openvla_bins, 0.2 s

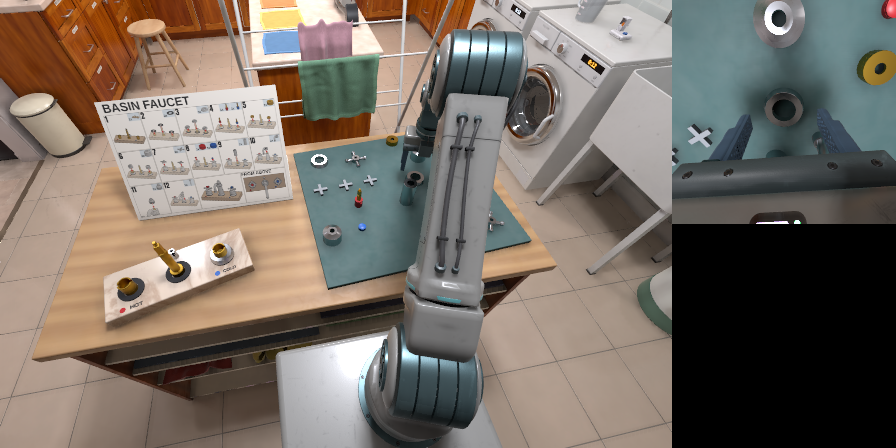R 234 -161 892, 0 59 81, 98 16 -11, 74. Base. Camera 683, 0 -59 -80

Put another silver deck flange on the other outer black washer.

128 136 138 128 128 128 173 128 128 128
